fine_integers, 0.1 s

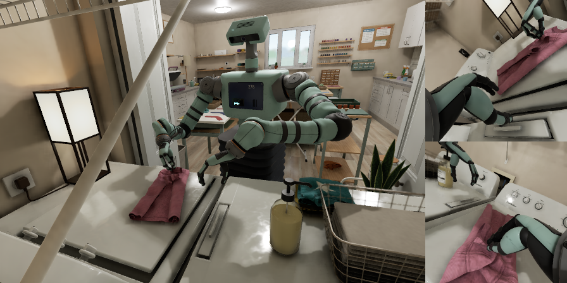R 488 -133 72, -4 43 -90, 91 38 14, 0, tips 11 31 105, 18 38 104, 2 40 106. L 549 119 116, 12 -12 -99, -69 70 -17, 53, tips 13 -7 104, 18 -72 105, 4 -72 105. Base. Camera 1015 464 470, -76 -55 -35, -57 82 -6
48759,-13303,7247,-15325,-23691,-5062,0,1116,3136,10518,1808,3813,10414,191,3999,10609,54940,11855,11598,-11665,28395,-2371,5256,1289,-681,10445,1805,-7221,10508,358,-7173,10532,0,0,0

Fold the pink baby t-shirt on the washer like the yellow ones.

48968,-13687,8097,-15328,-23688,-5066,193,1316,2636,10418,1808,5113,10614,191,5199,10609,55355,11373,11438,-11547,28459,-2371,5252,1297,-655,10443,1801,-7243,10508,363,-7178,10533,-1,4,-4
